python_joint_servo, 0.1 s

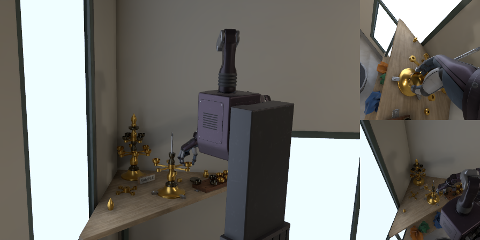R joints 76 70 -103 124 73 -35 -3, 389 -159 158, 0 0 -100, 50 87 0, 30, tips 12 17 104, 20 59 105, 5 60 105, -8 36 47, -18 35 43. Torso joints 804. Base. Camera -804 1033 704, 71 -68 -20, -69 -73 2
arm.servo_j([1.333, 1.215, -1.799, 2.166, 1.266, -0.603, -0.055])
arm.gripper.move(0.030)
arm.move_thumb(0.012, 0.017, 0.104)
arm.move_index(0.020, 0.059, 0.105)
arm.move_middle(0.005, 0.060, 0.105)
arm.move_ring(-0.008, 0.036, 0.047)
arm.move_little(-0.018, 0.035, 0.043)
torso.move(0.804)
base.move(0.000, 0.000, 0.000)

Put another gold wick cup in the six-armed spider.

arm.servo_j([1.351, 1.224, -1.789, 2.182, 1.286, -0.624, -0.055])
arm.gripper.move(0.015)
arm.move_thumb(0.014, 0.035, 0.100)
arm.move_index(0.019, 0.051, 0.103)
arm.move_middle(0.005, 0.051, 0.103)
arm.move_ring(-0.008, 0.035, 0.047)
